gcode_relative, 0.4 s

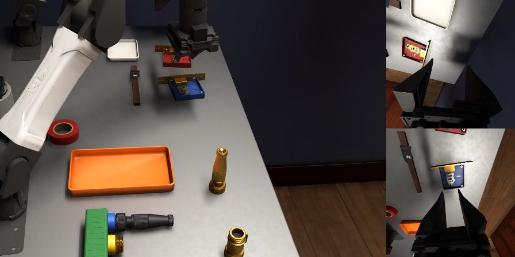R 429 22 950, 4 2 -100, 99 15 4, 32. L 398 293 962, 0 -2 -100, -6 100 -2, 75. Camera 222 -906 1489, 20 76 -62, 98 -20 7

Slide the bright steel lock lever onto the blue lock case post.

M2
